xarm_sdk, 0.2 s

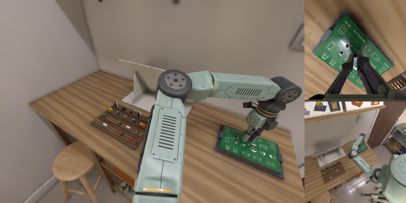R 608 -414 55, 0 -1 -100, 27 -96 0, 8. Base. Camera 242 1 540, 78 1 -62, 1 -100 0
arm.set_servo_cartesian([607.6, -413.8, 55.2, 179.7, 0.2, 15.5])
arm.set_gripper_position(55)
base.move(0.0, 0.0, 0.0)

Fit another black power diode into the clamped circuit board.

arm.set_servo_cartesian([608.6, -413.8, 52.2, 179.8, 0.2, 15.4])
arm.set_gripper_position(0)
base.move(-0.1, -0.2, 0.0)
